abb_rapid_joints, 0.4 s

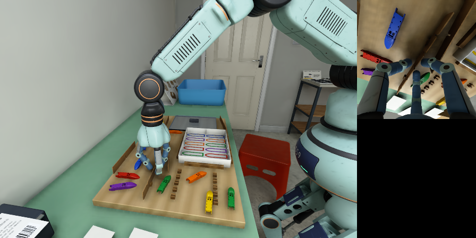R joints -19 47 79 -3 46 -162, 547 194 844, 0 0 -100, -100 -4 0, 23, tips 0 -20 146, 17 10 147, -17 10 147. Torso joints 274. Base. Camera 378 592 1181, 21 -90 -39, -97 -22 -2
MoveAbsJ [-18.7,46.9,78.9,-3.3,46.5,-161.6], vmax, fine, tool0;
g_MoveTo 23.0;
Set_thumb [0.0,-19.7,146.4];
Set_index [16.7,9.7,146.7];
Set_middle [-17.0,9.7,146.6];
Set_torso [273.6];
Set_base [0.0,0.0,0.0];

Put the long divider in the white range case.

g_MoveTo 9.4;
Set_thumb [0.0,-11.3,146.5];
Set_index [9.5,5.0,146.9];
Set_middle [-10.8,5.6,146.7];
Set_base [0.0,-0.1,0.0];
